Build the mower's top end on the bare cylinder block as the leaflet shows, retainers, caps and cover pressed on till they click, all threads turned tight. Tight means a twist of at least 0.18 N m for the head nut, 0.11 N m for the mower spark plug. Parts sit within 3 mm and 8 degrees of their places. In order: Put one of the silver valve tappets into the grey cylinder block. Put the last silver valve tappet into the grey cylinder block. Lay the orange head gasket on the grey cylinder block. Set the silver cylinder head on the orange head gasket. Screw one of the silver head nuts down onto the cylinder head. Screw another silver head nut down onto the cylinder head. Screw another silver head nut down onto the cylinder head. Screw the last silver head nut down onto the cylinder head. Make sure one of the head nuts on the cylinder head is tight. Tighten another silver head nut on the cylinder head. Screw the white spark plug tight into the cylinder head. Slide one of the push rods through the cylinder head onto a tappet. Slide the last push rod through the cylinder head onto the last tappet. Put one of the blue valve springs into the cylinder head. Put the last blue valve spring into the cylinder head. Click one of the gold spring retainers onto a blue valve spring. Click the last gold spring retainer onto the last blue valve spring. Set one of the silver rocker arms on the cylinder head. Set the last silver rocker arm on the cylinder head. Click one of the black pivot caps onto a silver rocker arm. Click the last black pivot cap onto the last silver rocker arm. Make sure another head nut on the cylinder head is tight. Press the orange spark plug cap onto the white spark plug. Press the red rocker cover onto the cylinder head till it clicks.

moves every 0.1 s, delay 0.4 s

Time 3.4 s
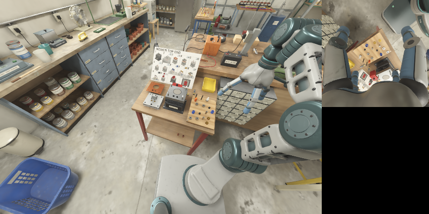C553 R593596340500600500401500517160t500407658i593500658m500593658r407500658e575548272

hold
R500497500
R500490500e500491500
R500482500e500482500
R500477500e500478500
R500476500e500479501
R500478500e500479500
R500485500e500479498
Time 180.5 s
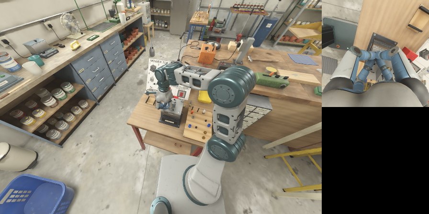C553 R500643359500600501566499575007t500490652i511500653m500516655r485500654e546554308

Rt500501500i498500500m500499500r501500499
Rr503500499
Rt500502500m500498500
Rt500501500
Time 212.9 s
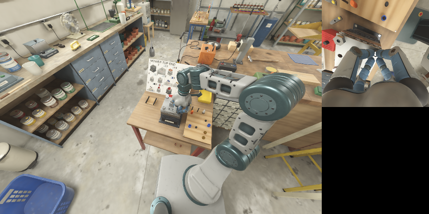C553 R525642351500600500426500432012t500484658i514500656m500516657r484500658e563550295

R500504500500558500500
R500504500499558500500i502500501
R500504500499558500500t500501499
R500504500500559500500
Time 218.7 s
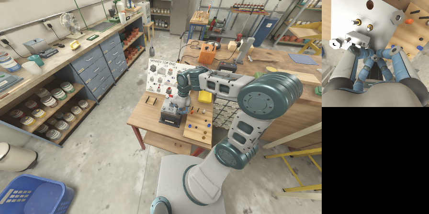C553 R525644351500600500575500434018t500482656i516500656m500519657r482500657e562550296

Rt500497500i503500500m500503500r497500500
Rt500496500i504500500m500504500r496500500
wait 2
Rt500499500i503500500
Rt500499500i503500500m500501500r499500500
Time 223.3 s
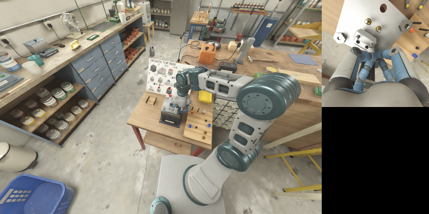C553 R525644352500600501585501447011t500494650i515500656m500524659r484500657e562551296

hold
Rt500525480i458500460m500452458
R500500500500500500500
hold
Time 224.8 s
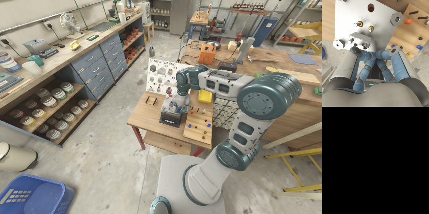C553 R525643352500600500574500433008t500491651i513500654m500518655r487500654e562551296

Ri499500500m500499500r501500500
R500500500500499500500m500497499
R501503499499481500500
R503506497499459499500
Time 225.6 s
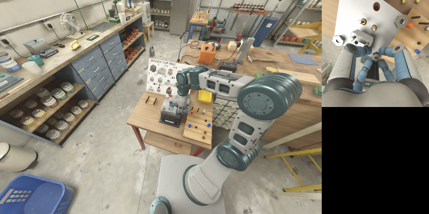C553 R525643351500600500586500448032t500475657i525500658m500526657r475500658e562551296

Rt500504500i494500500m500495500r506500500
Rt500504500i494500500m500501500r506500500
Rt500503499i494500498m500494498r506500498
Rt500517490i473500483m500472484r527500483
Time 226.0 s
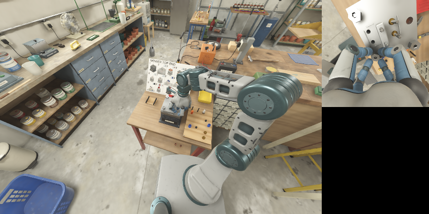C553 R525644351500600500600500510026t500478657i521500658m500523658r479500658e562551296

Rt500529479i456500463m500455465r544500463
Rt500535474i450500452m500450454r550500452
Rt500533475i451500453r549500453
Rt500533476m500451455
hold
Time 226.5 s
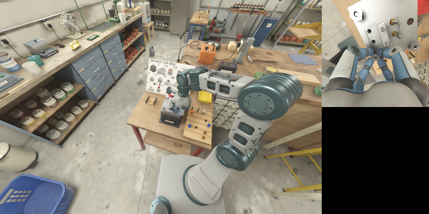C553 R525644351500600500599500510021t500481657i518500658m500520657r482500658e562551296

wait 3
R500498500
hold
hold
R500498500500508500500
R500498500500516500500
R500498500500519501500
R500498500500520501500
R500498500500520500500
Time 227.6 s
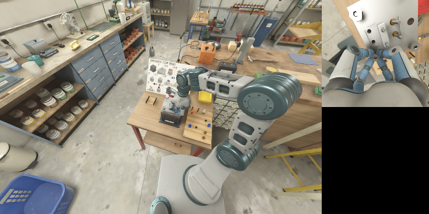C553 R525644351500600500599500510018t500482656i517500657m500519657r483500657e562551296

R500498500500520500500t500531478m500452456
R500498500501520500500
R500498500501519500500
R500499500500515500500
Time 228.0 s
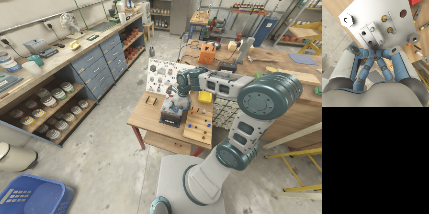C553 R525644351500600500599500486017t500482655i517500657m500519657r482500657e562551296

R501499500500511500500t500528480i450500452r551500451
R503500498500509500500t500523485i451501451m500449454r551500449
R504500497499508500500t500520485i452500454r549500454
R504500498499507499500
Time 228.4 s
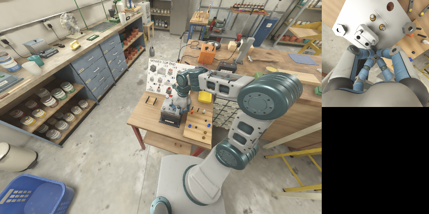C553 R525644351500600500592500460015t500484654i518500657m500519657r481500658e562550296

R504500497499508499500
R504500497499513499500
R504500497499517499500
R504501496499513499500
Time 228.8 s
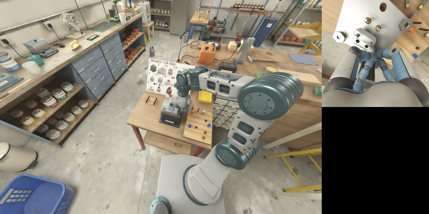C553 R525644351499600501586501449011t500492650i516500657m500522658r483500657e562550296

Rm500446452r548500456
R501499499500500500500
hold
Rt500519486i454501455m500446451r548501455
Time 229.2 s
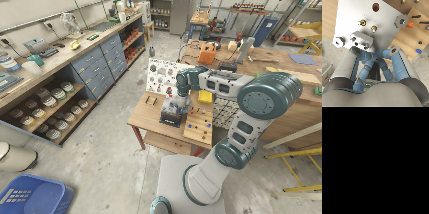C553 R525644351499600501577501437012t500493649i516500657m500523658r483500657e562550296

hold
hold
Rt500518487i455501459m500447454r546501458
R501500498t500509494i475501484m500470483r526501484
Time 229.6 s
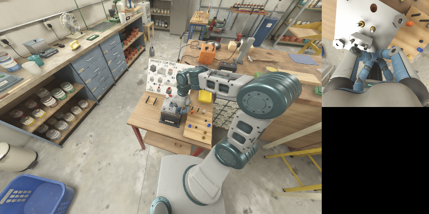C553 R524644352499600501577501436012t500493649i515500657m500524658r483500657e562550296

Rt500499500i501500500m500501500r499500500
R501500498t500497500i503500500m500502500r498500500
R501500498t500495501i504500500m500503500r496500500
Rt500497500
Rt500499500
Rm500500499
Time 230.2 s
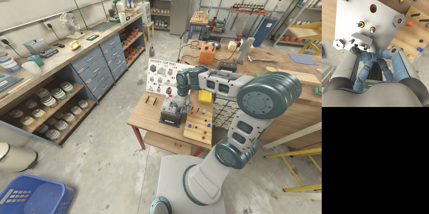C553 R524644352499600501576501435014t500493649i516500657m500526659r481500657e562550296

hold
hold
hold
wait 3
Ri499500499
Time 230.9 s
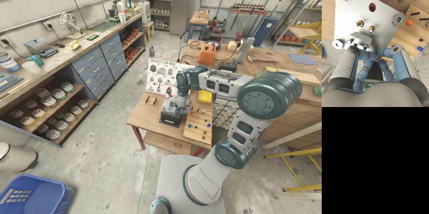C553 R525644352499600501576501435019t500490650i520500656m500528658r478500657e562550296

hold
hold
Rt500500501
R500501500
hold
hold
Rt500494502i504500500m500501500r496500500
Rt500487505i506500500m500501500
Rt500483507i507500501m500499500r496500500
Ri504500501
Rt500495503
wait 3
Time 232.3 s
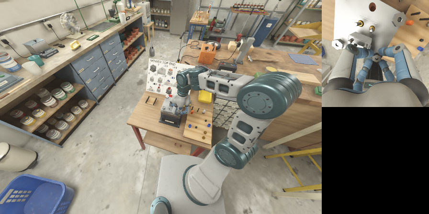C553 R525644352499600501576501435031t500478655i525500656m500528658r475500657e562550296

R500491500500499500500
R500481500500495500500
R499473501500482500500
R498471504500469500500
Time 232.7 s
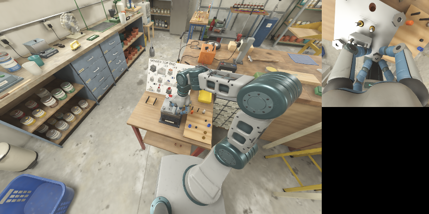C553 R525644352499600501576501435034t500473658i527500657m500527658r474500657e562550296

R495471510500460499500
R492474515500456499500
R488483520500454499500
R487491524500454500500
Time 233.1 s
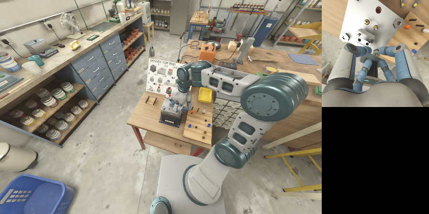C553 R524635352499600501586501449034t500473658i527500657m500527658r474500657e563550294

R486498526500454500500
R486503526500453499500
R486507525500453499500
R486510524501454500500
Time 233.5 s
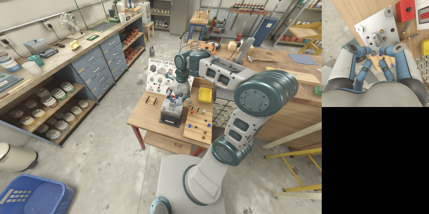C553 R520626359499600501599500512034t500473658i527500657m500527658r474500657e560550298

R487512525501454500500
R487514525500454500500e486515523
R487516523500458500500
R490516520501464500500
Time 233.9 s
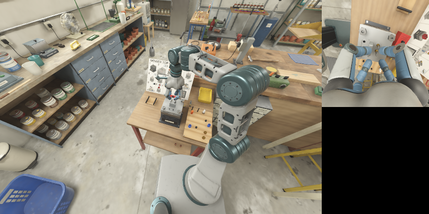C553 R515627370500600500569500573034t500473658i527500657m500527658r474500657e553553308

R492514514501473500500
R495513508500482500500
R499514503500491500500
R500514501t500502499m500498499r501500500
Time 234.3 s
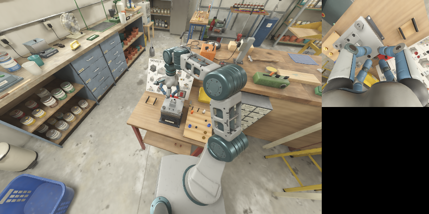C553 R509633380500600499511501599034t500473658i527500657m500527658r474500657e547558318

R500513499t500501499i499500500
R500511499i499500500
R501508500t500504499i495500498m500494498r505500498
R500505500t500504500i496500500m500496500r504500500
